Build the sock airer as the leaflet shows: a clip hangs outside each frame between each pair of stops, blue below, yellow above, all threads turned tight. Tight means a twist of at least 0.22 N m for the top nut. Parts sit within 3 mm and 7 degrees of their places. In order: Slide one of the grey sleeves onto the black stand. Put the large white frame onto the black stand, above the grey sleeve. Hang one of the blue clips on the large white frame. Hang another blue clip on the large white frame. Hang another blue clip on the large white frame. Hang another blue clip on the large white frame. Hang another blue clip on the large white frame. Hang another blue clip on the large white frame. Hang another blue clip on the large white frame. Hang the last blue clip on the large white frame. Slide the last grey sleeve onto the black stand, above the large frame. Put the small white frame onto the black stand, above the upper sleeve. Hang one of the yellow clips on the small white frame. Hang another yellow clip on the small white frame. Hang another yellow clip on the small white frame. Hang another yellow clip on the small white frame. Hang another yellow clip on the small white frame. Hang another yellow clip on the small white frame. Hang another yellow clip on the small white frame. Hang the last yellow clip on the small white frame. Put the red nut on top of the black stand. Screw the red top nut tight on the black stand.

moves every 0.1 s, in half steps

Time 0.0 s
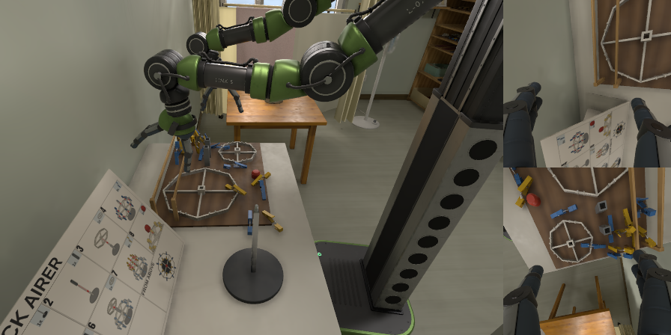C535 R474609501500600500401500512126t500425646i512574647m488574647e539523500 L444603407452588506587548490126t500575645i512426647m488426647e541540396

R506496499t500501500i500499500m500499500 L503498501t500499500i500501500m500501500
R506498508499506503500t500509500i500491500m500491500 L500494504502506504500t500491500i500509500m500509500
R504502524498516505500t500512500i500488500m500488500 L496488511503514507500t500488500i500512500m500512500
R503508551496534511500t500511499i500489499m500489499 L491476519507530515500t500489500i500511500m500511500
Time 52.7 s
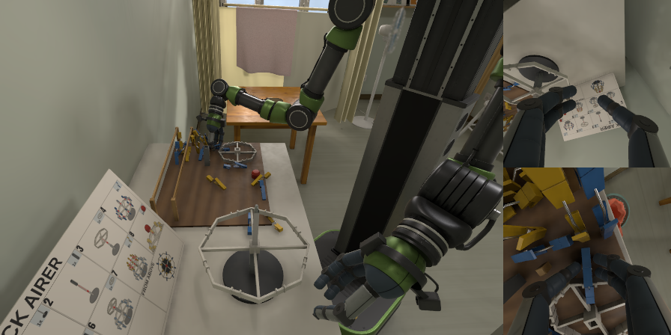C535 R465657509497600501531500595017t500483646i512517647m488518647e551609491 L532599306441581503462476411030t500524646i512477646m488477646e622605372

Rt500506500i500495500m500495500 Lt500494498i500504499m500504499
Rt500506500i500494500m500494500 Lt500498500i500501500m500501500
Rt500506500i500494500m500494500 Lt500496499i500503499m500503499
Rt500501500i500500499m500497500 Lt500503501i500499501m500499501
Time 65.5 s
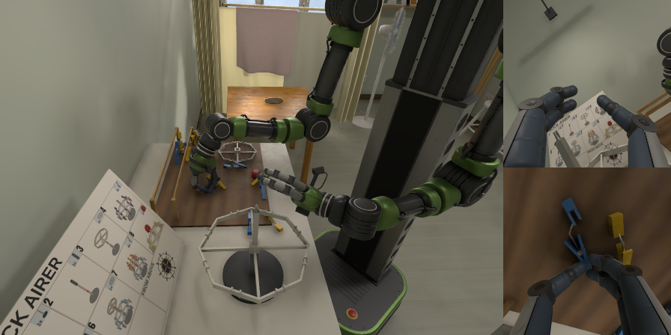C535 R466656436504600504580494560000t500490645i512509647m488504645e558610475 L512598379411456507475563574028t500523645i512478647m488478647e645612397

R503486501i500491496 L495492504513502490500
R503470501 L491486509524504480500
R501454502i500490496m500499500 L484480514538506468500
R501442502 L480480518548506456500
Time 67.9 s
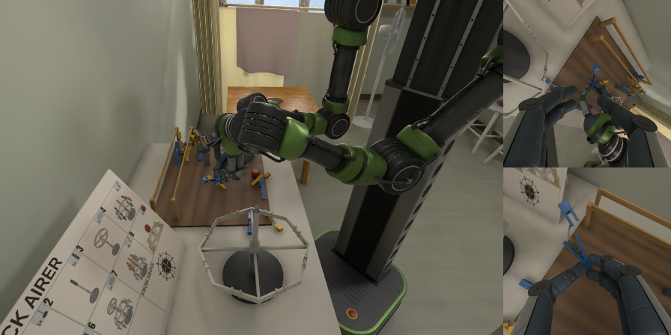C535 R482630419441576473440481578000t500490645i512509647m488505645e577612483 L485599395481590540442457570028t500523645i512478647m488478647e585589381

R524490480488438541500 L471522513529476437500
R524490480484440542500 L474522511523478444500
R524490480482440543500 L481520511518482457500
R523490483482448539500 L490512507511488471500
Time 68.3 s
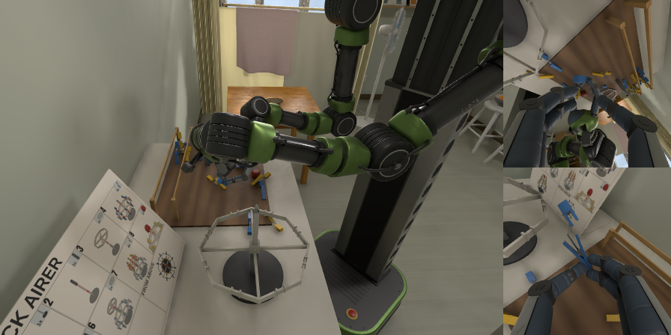C535 R485628415439557445422470555000t500490645i512509647m488505645e584611485 L480603398505586551423471556028t500523645i512478647m488478647e575578380

R518492486486460533500 L497506503
R513494490490474522500
hold
hold
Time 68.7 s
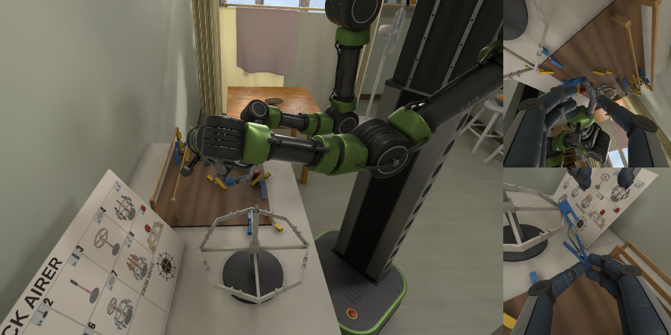C535 R487627413442546433419463545000t500490645i512509647m488505645e586611485 L480604398507585552421473554028t500523645i512478647m488478647e573576379

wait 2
R503498501
hold
L502498499
hold
Ri500489495
hold
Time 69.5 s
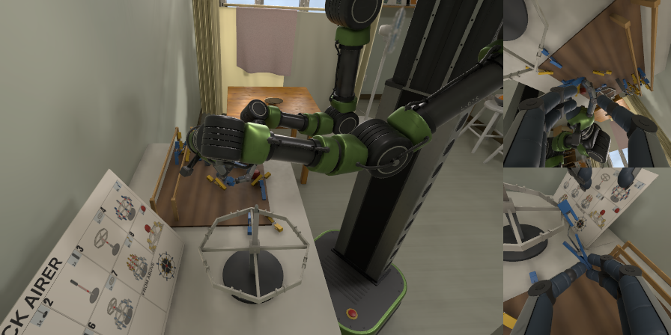C535 R487627414442546433419463545000t500490645i512509647m488505645e586611485 L480604398507585552421473555028t500523645i512478647m488478647e573576379

hold
R501498502498504495500 L509490496507492501500
R499496503494508487500 L513484490515482504500
R498496505489516476500 L520490482525468506500
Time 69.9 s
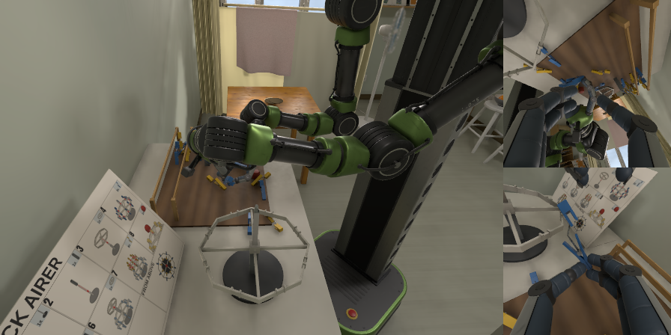C535 R487627414442547434418466547000t500490645i512509647m488505645e586611485 L480602397504583555419471550028t500523645i512478647m488478647e575578379

R496494506486520469500 L527504477530460508500
R496494506486520469500 L525520478530462508500
R496494506488516477500 L521528484525470506500
R500498504492510486500 L511522491517484503500
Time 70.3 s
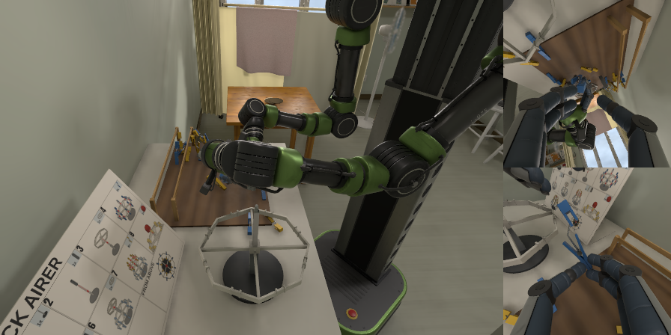C535 R486627415443552436420484558000t500490645i512509647m488505645e585611485 L484604394487573568412460526028t500523645i512478647m488478647e587589378

L507512497
R501500502499502498500t500506498i500488494m500501501 L504502498503498501500
L503500501
hold
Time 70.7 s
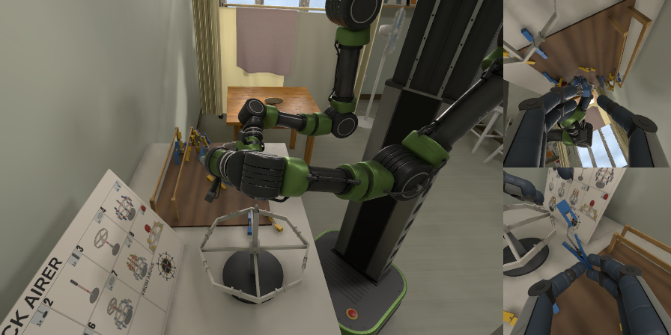C535 R485627415444553436421487560000t500490645i512509647m488505646e585611485 L484606393485570570411459522028t500523645i512478647m488478647e589591378

hold
L502502505
L502506510
L501514517498500501500
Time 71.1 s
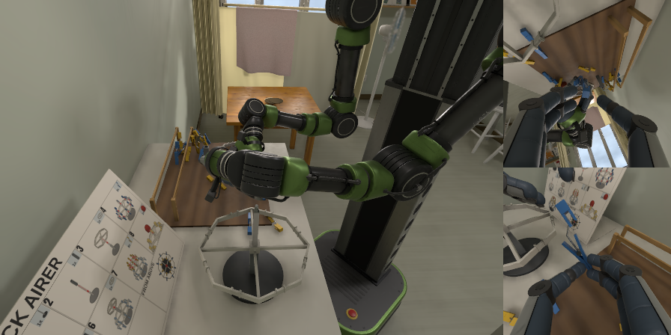C535 R485627415443553437421487560000t500490645i512508647m488506646e585611485 L484606394485570570411459522028t500523645i512478647m488478647e589591378

L501518522
L499518522
L500516520
L500512515
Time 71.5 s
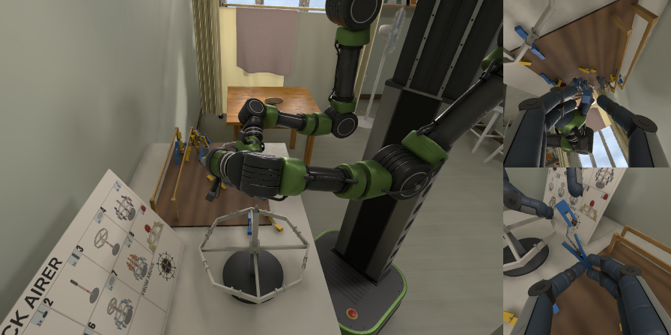C535 R485627415443553437421487560000t500490645i512508647m488506646e585611485 L484610398484571569411459522028t500523645i512478647m488478647e590592380

L500508511
L502504505
Ri500490495m500499499
hold
